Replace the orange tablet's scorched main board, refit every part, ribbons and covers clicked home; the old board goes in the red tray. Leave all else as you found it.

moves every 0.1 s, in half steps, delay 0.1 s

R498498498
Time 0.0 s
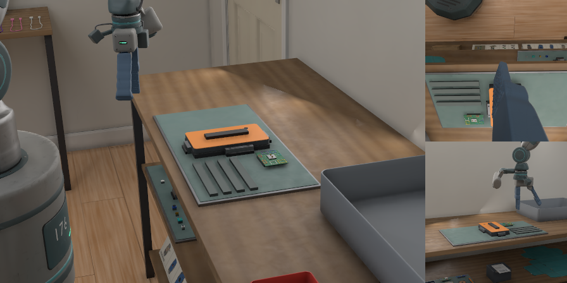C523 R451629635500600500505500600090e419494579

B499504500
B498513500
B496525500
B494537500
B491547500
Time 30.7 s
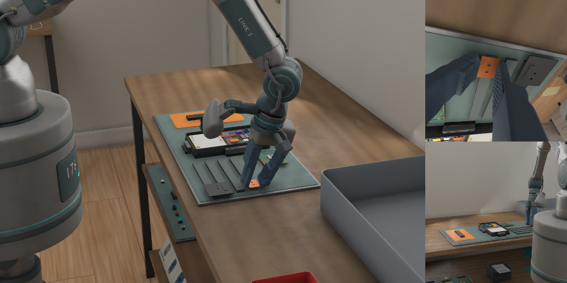C523 R513670597471595513406475475025e475532592

R499476506498500498506
R506474529497498492500
R513482556494498487500
R519490577490498481500
R521496589489498476500
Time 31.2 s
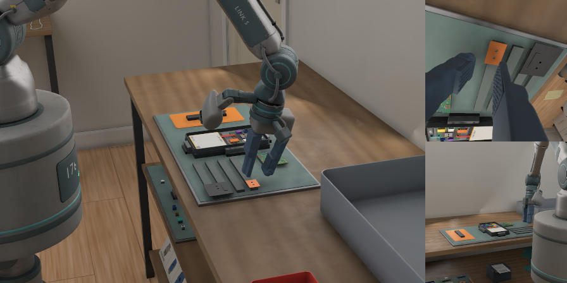C523 R515666601475596511406478475030e473527596

R523498590491498477500
R522498583491498479500
R518502569492498483500
R512506552496500485500
R507512527497500492500
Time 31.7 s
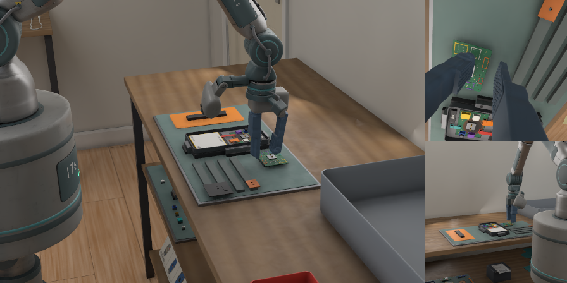C523 R521666626495600500404496474031e469525614

R501514508
hold
hold
hold
hold
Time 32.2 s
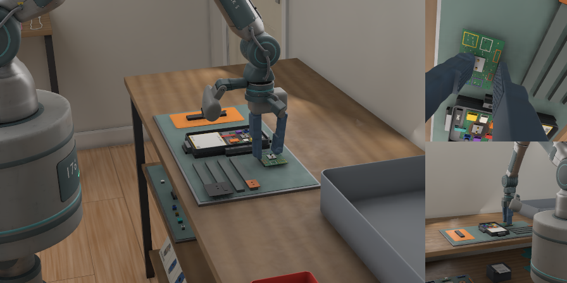C523 R523669629499600499403499474031e469526617

R498498498
hold
R499498496
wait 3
R496504498
R496508498
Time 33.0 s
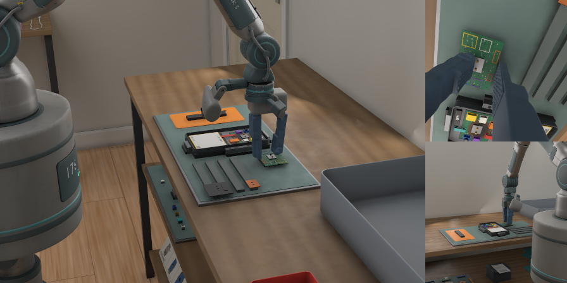C523 R523669629499600499403499474031e469526617

R498508498
hold
R498500500
R498500500
R498502498
R498504498500500500494
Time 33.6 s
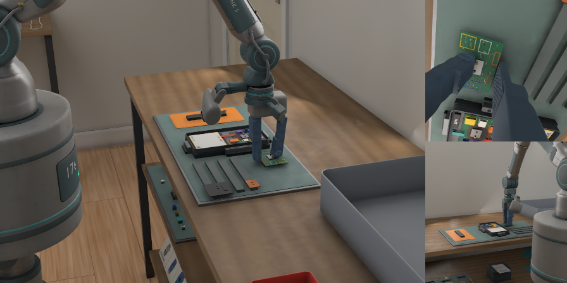C523 R523671629499600499403499474030e470528617

hold
hold
hold
hold
R498504498500500500496
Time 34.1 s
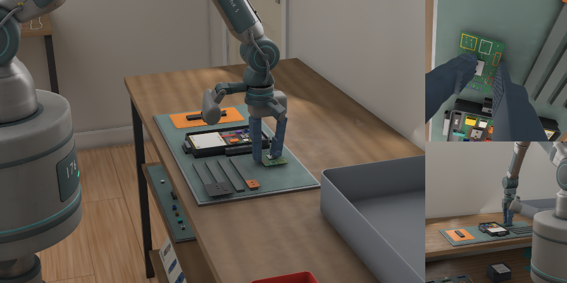C523 R523671629499600499403499474028e470528617

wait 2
R496500498
R496498498
R496494498
R496488498
R495482495
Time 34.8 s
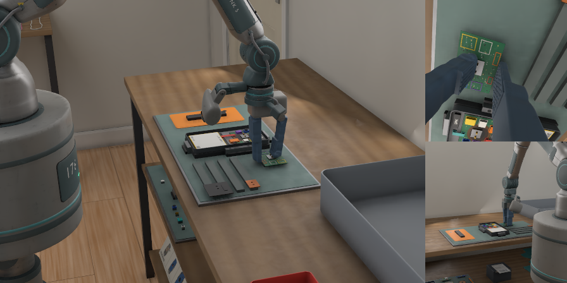C523 R523671629499600499403499474027e470527617

R487480494
R467484488
R446490481
R427494475
R417496470
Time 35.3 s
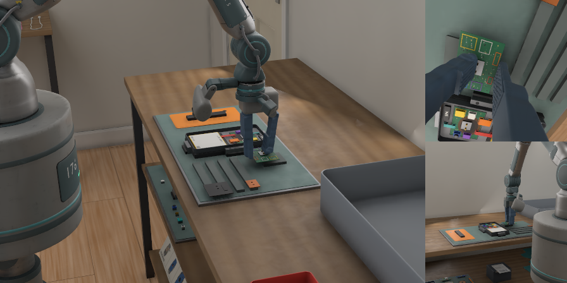C523 R516667627500600499403499474027e467522616

R413498469
R415498469
R417498471
R423498474
R434500478498500500500
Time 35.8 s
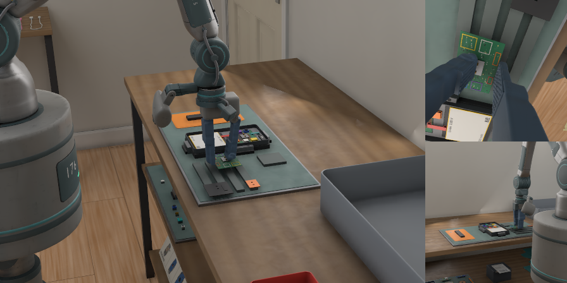C523 R493667619500600499403500474027e461513612

R450502482
R469506488
R485508494500500502500
R494506497
hold
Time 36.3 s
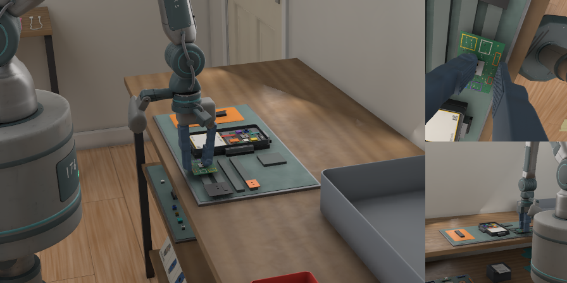C523 R482668615500600499403500474027e459512612

R498498500
hold
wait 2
R498504500
R498510500
R500508498
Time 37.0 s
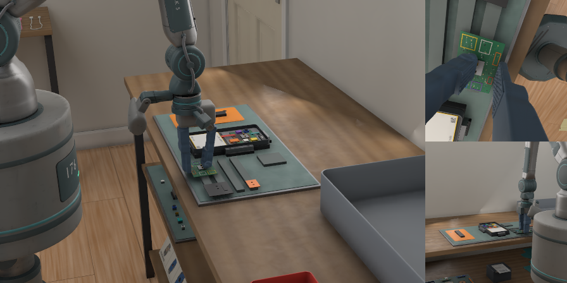C523 R482670615499600499403499474027e460513612

R500504498
R498500498
R498500498500500500510
R498498500500500500503
hold
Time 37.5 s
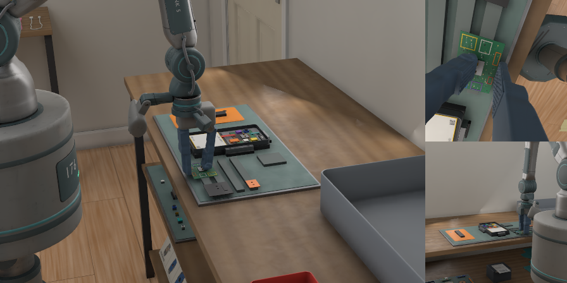C523 R482671615500600499403499474028e461514612

R498498500
R498494498
hold
hold
hold
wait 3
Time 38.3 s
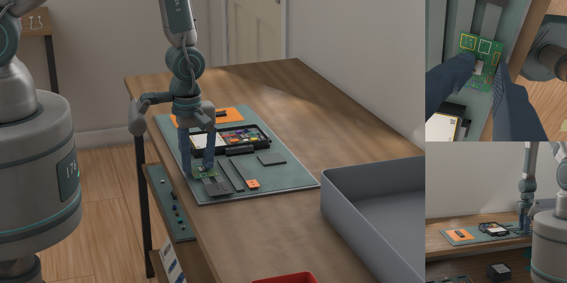C523 R482670615500600499403499474030e460513612

hold
R498498502
hold
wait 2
R498484498
R500472500500504500491
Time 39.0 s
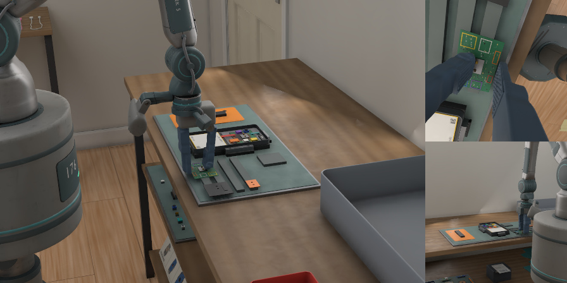C523 R482670615499600499403499474030e460513612

R506466515497518496500
R513470528493534493500
R519480539489544491500
R523492543487548490500
R525498545487552492500
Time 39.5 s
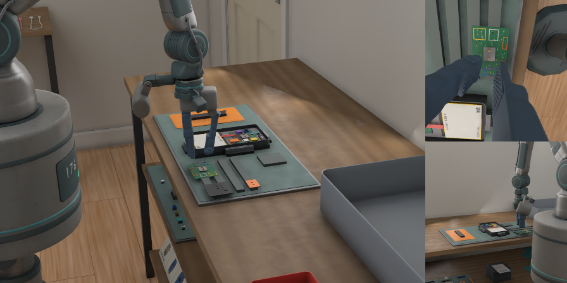C523 R486663622504600492400504501021e455509617

R526498550485560494500
R530498554481566494500
R531498558480570496500
R531498558480570498500
R529498556480568501500
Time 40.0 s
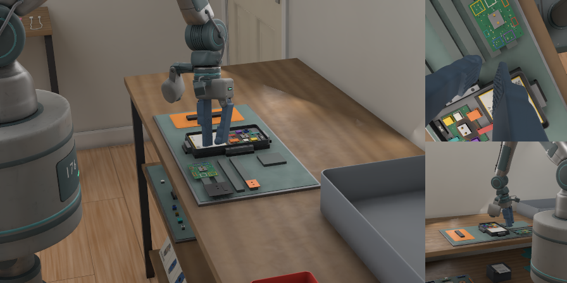C523 R494663637498596473418514555021e455516632

R530498554481568504500
R528498554483566506500
R526498548485560506500
R521500539489550507500
R515502528493536505500
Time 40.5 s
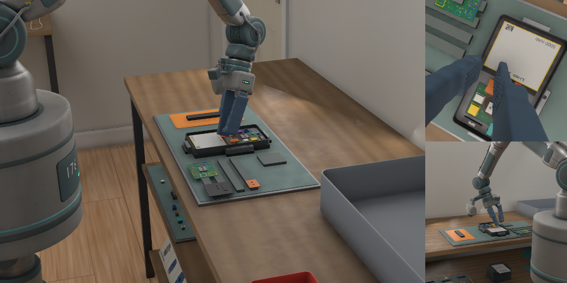C523 R502663650476591465459523588021e463533642

R506506515496520503500
R501506506498508502500
R500504500500502500500
hold
hold
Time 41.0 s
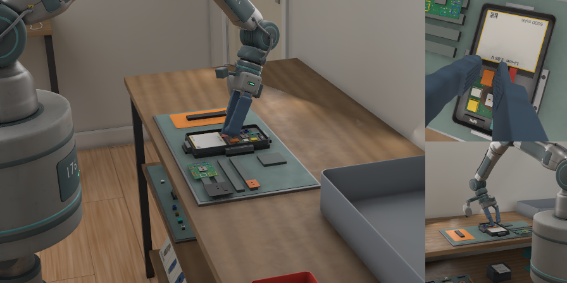C523 R504665655467588466475526593021e467541643

hold
R498502498
R498508498
R498508498
hold
R499500496
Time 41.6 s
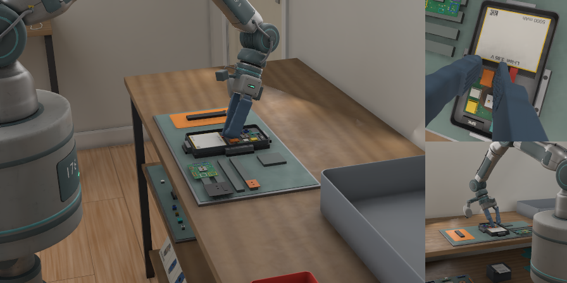C523 R504667655467588466475526593021e467542643

R499498494
R499498492
R501498492
hold
hold
R499502494
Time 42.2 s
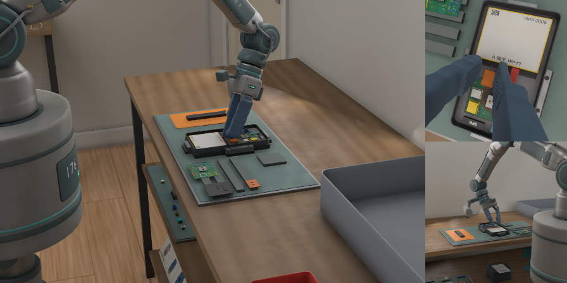C523 R504667654467588467475526593021e467542643

R499504494
R499508494496500498500
R499510494492500497500
R499512494488500497500
R501510494484502496500
R501510494482500496500
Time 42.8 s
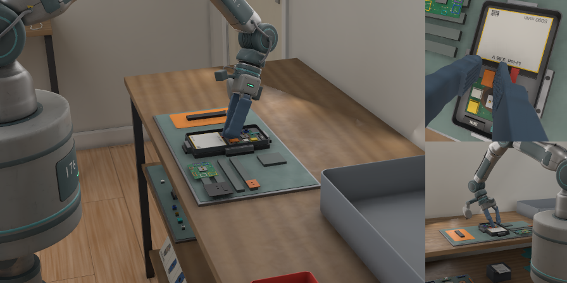C523 R504667654469587462476532592021e467543644

R499510496484500496500
R499510496490500497500
R499508496
R499506496508500501500
R499504494518500504500
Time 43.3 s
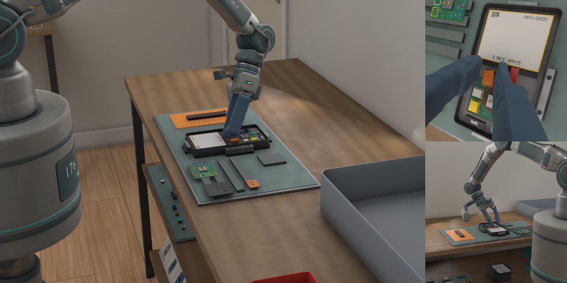C523 R505666654470584454477540589021e466546648

R499502494520500504500
R499500494518500504500
R499500496510500501500
hold
hold
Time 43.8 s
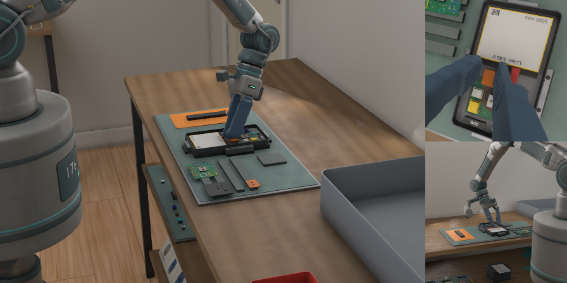C523 R505667654467588466475526593021e467542643

R498498498500500500500
hold
R496496501
R496496503502500500500
R496494501506500501500
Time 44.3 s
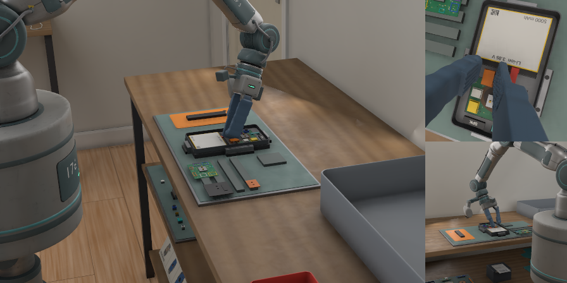C523 R504667654467588467475526593021e467542643

R500494500515498492500
R504498499528496471500
R508500499535494458500
R508500501538492452500
R506498501531494464500
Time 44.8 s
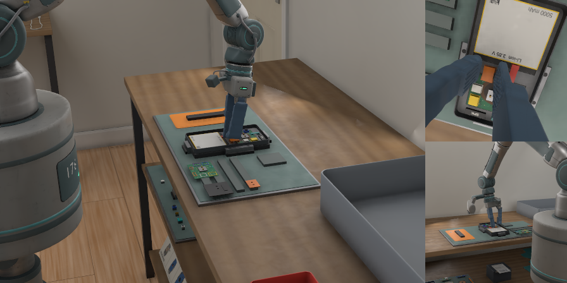C523 R506667655489598486476511596021e463529638

R504496499514498482500
hold
hold
R496498500
R496498500
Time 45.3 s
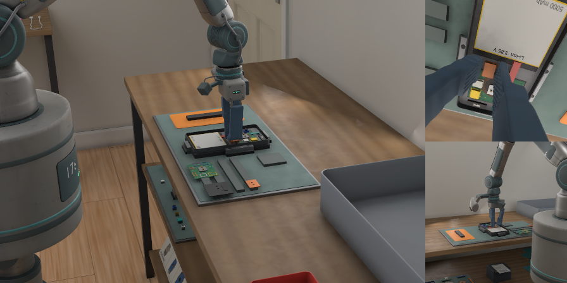C523 R507667655501600496475504597021e460522634

R498502498
R500502498502512500500
R502500498502536500500
R502496500500554500500
R502496500500564500500
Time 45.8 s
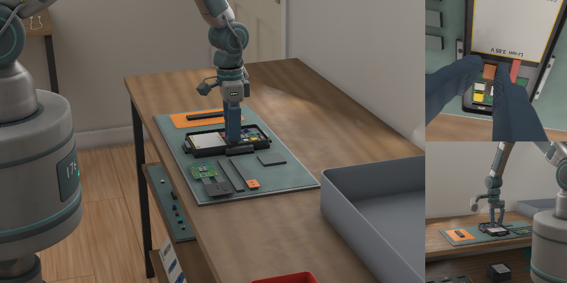C523 R507668655501600497487503599021e460523634

R502498500500570498500
R502498500500574498500
R504496500500578500500
R504496499500578500500
R504498499500576500500
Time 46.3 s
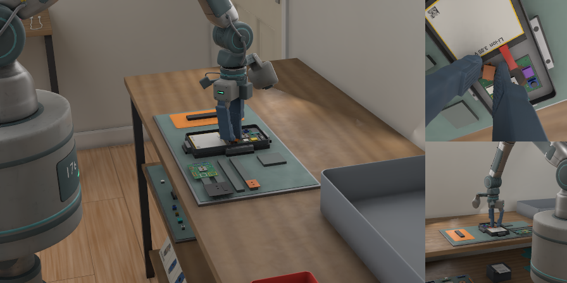C523 R508668656499600497552504586021e461524634

R502498496502572500500
R502498496502564500500
R502498496500552498500
R502498498500540498500
R500496498500526500500
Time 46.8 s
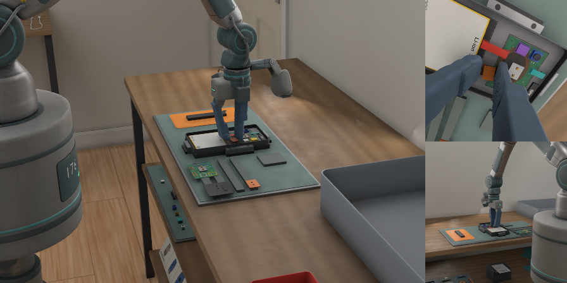C523 R510668655497600499594503535021e462525633

R498496498500514500500
R496498498
hold
R502496500
R504494500
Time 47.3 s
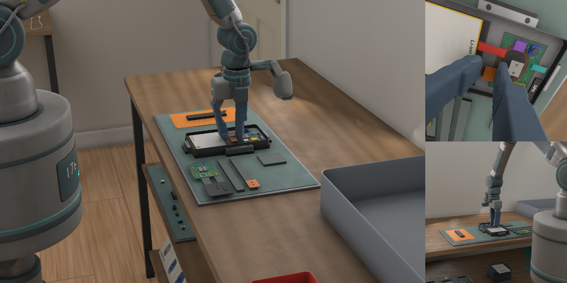C523 R510668655497600499597503526021e462525633

R502490498
R498490498
hold
hold
hold
R498492498500494500500
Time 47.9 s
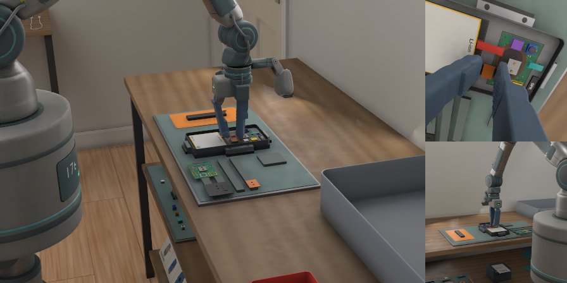C523 R510667655497600499597503526021e462524633

R498486498500486498500
R498486500499474494500
R496492500499460492500
R496496500501448490500
R496498500503440488500
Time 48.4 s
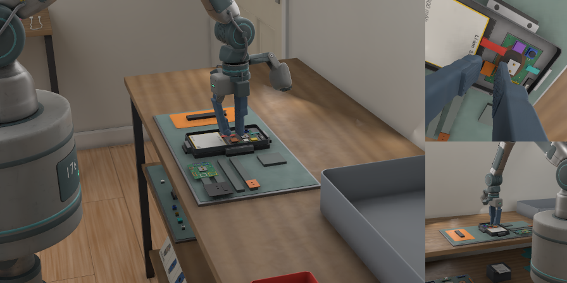C523 R510665655501600498590500544021e460522633

R496498500505438489500
R496496500505436489500
R496496500507436489500
R496498500507438489500
R496498500509440491500
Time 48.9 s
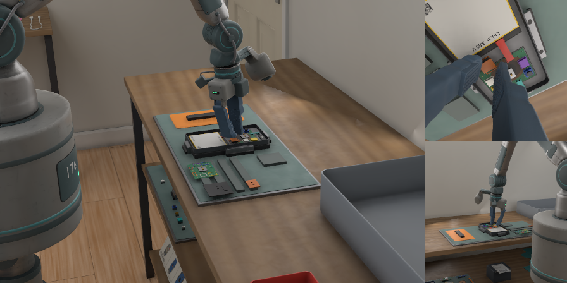C523 R509665656510599507549489586021e459519631

R496496500509440493500
R496496500511442495500
R496498500511442495500
R496500500510450497500
R498500500508460499500
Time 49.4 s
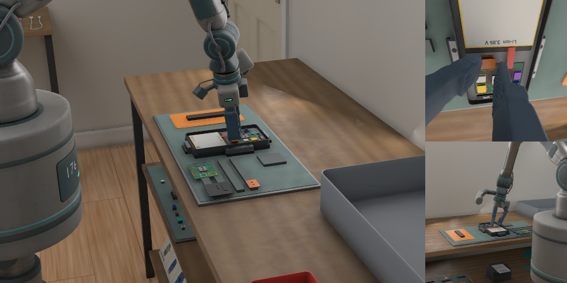C523 R509665656509597521496479598021e460518626

R498502500506474499500
R496508500502486498500
R496506500500494500500
hold
hold
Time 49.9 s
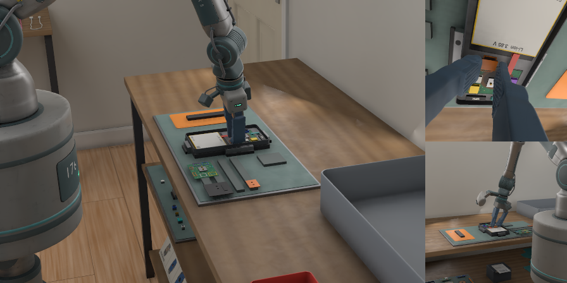C523 R509667656505596527475475594021e463521624

hold
hold
R498504498502500500500
R498508498
R498508498
R498504500
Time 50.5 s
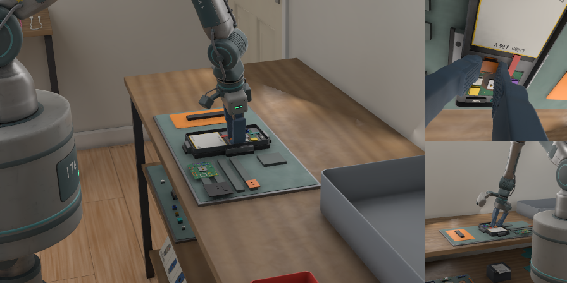C523 R509668656504596527474475593021e464521624

hold
hold
R498502498502500500497
hold
hold
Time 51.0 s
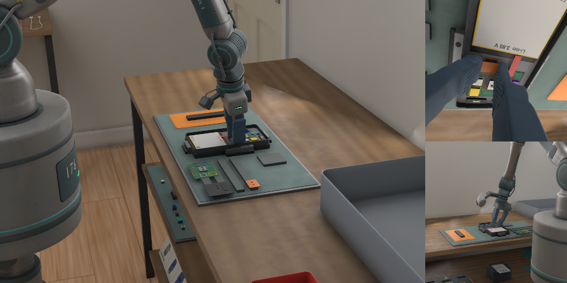C523 R509668656505596527475475593021e464522624

R498502500500498500496
R498502500
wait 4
R498500500
R498498498
R498494498
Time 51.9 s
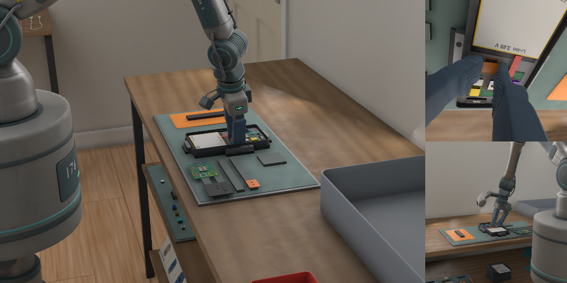C523 R509668656504596527474475593020e464522624

R498492498
R498490498
R498488498
R501484492
R508484485
